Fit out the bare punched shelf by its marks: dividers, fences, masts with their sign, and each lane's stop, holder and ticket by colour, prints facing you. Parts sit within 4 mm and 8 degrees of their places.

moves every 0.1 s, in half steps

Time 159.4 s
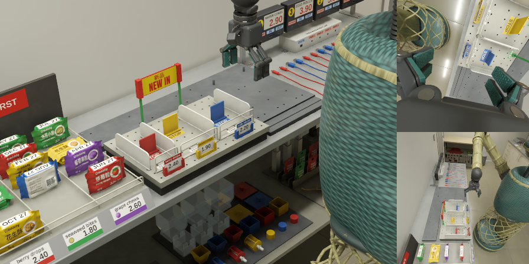C532 R523688635500600500434500575112e615582696

hold
hold
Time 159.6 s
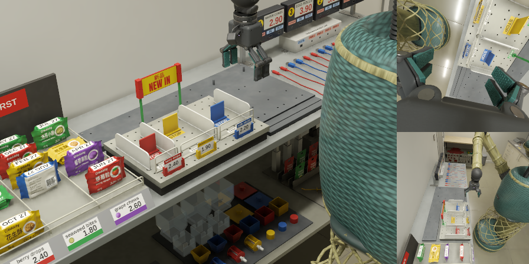C532 R523688635500600500434500575112e615582696

done
